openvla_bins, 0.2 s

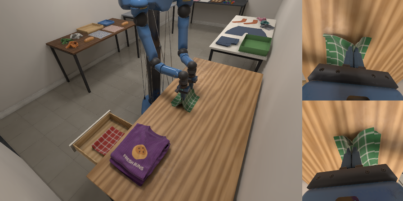R 274 -20 1318, 12 76 64, -83 -27 48, 7. L 368 -120 1421, 12 76 64, 83 27 -48, 6. Base. Camera 1798, -4 -73 -68

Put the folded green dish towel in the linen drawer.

127 113 115 123 134 122 20 127 113 115 122 134 122 13 128 128 128
